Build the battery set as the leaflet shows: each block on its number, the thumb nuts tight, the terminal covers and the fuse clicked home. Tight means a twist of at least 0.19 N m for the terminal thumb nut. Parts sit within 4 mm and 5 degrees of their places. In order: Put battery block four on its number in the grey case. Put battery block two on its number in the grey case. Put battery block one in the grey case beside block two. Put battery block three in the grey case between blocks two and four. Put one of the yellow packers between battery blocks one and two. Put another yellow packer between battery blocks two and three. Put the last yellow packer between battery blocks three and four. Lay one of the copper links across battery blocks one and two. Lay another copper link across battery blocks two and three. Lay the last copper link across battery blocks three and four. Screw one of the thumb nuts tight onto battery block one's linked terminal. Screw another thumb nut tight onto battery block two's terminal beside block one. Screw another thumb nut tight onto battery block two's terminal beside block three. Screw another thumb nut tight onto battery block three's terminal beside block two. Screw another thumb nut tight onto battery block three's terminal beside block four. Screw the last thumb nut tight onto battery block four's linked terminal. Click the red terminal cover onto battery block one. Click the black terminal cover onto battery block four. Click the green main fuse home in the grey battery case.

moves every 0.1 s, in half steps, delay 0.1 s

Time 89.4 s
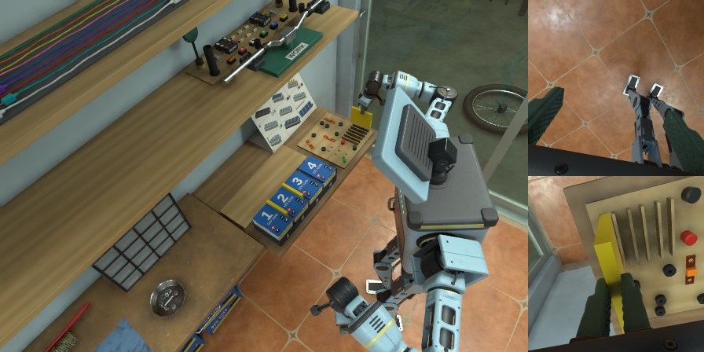C552 R582831592487599511436500423013e658786553 L518812335500600500494500600104e572772280

R499496497
R488482487
R473466472
R457452452
R445448439e462492524
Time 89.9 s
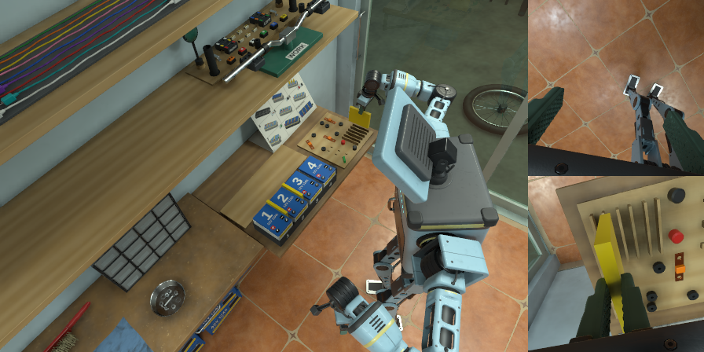C552 R577826587486598511436500423013e656785554 L518812335500600500494500600104e571772280

R436456429e447492528
R431470425e440488530
R428484421e434486529
R429492419500500500500e430484528
R429500419e420482526
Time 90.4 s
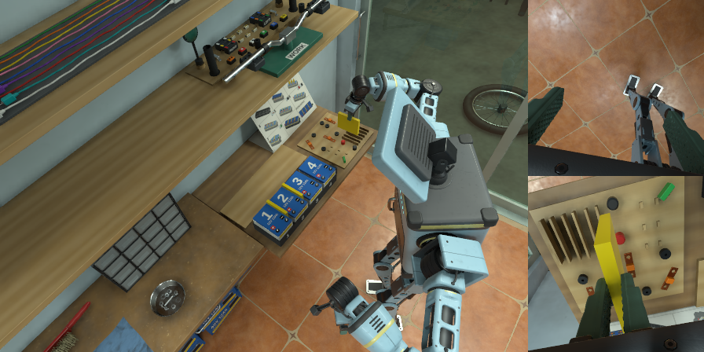C552 R559817567487598511436500423013e643782562 L518812335500600500494500600104e572772280

R428500421
R426498421
R427500419498502499500
R429500419
R428500421
